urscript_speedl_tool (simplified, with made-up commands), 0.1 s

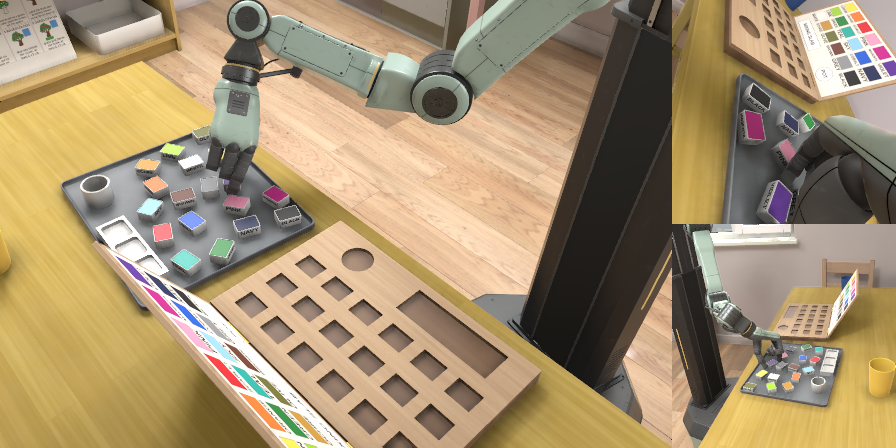R -181 716 889, -28 96 -1, 5 0 -100, 28, tips 20 23 149, 20 89 150, 8 52 89, -13 48 80. Base. Camera 1607, 0 68 73, 100 0 0

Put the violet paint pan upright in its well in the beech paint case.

speedl(in_tool([0.000, 0.000, 0.004, 0.00, 0.00, 0.00]), a=5)
rq_move(191)
set_thumb([0.000, 0.000, 0.000])
set_index([0.000, 0.000, 0.000])
set_middle([0.000, 0.000, 0.000])
set_ring([0.000, 0.000, 0.000])
set_base([0.000, 0.000, 0.00])
